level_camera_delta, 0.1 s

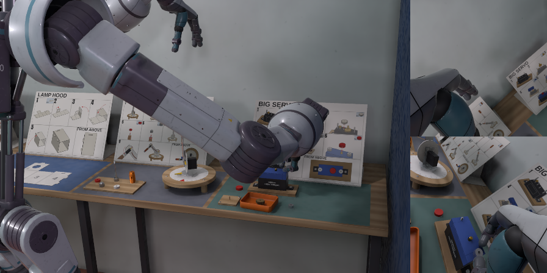R 254 622 1511, 1 100 -1, -38 1 93, 9, tips 24 38 133, 26 79 135, 9 54 93. L -72 190 1643, 0 100 0, -52 0 -85, 119, tips 21 14 152, 30 -130 154, 6 -130 154. Base. Camera 704, -1 31 95, 100 5 0

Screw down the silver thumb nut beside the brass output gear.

R498501502500448503500t500500500i500500500m500500500 L500501501500500500500 B500500500
